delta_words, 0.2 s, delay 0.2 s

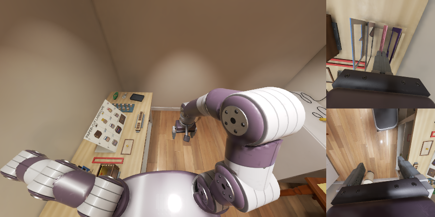R 113 564 309, 0 100 0, -100 0 -6, 94. L -661 866 166, 0 100 -1, -100 0 5, 1. Base. Camera 991, 0 73 68, 100 0 0

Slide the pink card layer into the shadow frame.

R tipaway 0 L up 24 close 1 B500500500
